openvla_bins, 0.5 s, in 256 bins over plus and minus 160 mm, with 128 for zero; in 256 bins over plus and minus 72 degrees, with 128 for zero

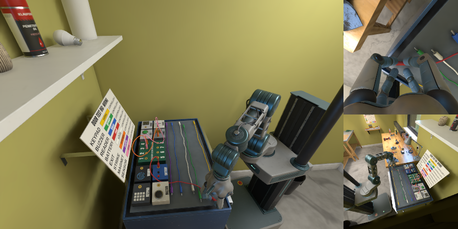R 188 359 677, 2 83 56, 1 -56 83, 25, tips 0 -22 157, 22 0 157, 0 22 157, -22 0 157. Base. Camera 1676, -1 -83 -55

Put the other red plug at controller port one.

128 134 131 128 128 128 40 128 128 128 128 128 128 128 128 128 128 128 128 128 128 128
